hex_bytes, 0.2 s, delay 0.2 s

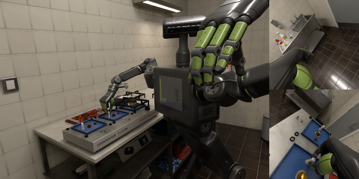R -195 382 1099, -4 100 -3, -61 -4 -79, 0, tips 15 36 124, 16 57 126, 7 45 63, -10 43 56, -22 42 51. L 147 48 311, 0 100 0, 89 0 46, 96, tips 15 12 123, 21 -106 124, 4 -106 125, -13 -107 122, -28 -104 102. Base. Camera 1350, -1 21 98, 100 6 0

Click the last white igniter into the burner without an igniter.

8047FE818800800800FFF8008008008008008008008008008008008008008008007FC803801800800800000800800800800800800800800800800800800800800800800800800
